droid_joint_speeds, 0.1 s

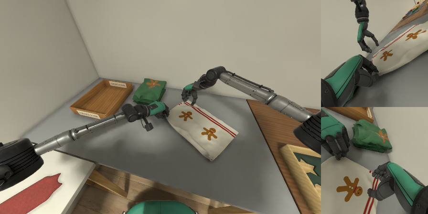R joints 78 41 -72 78 77 -60 -4, 622 -166 65, -9 -5 -99, 79 61 -10, 40, tips 15 19 124, 21 74 125, 4 74 125, -13 76 122, -27 77 110. L joints 58 38 -72 97 54 -23 6, 547 -25 21, 25 -36 -90, -55 71 -43, 0, tips 17 -44 122, 22 -58 126, 4 -55 124, -13 -51 122, -28 -54 110. Torso joints 228. Base. Head 0 36. Camera 150 0 481, 71 0 -70, 0 -100 0

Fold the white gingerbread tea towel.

[0.02, -0.46, -0.01, -0.76, 0.10, 0.00, -0.45, 0.58, 0.000, 0.000, 0.000, 0.000, 0.000, 0.000, 0.000, 0.000, 0.000, 0.000, 0.000, 0.000, 0.000, 0.000, 0.000, 0.00, 0.00, 0.00, 0.00, 0.00, 0.00, 0.00, 1.00, 0.000, 0.000, 0.000, 0.000, 0.000, 0.000, 0.000, 0.000, 0.000, 0.000, 0.000, 0.000, 0.000, 0.000, 0.000, 0.000, 0.000, 0.000, 0.00, 0.00, 0.00]
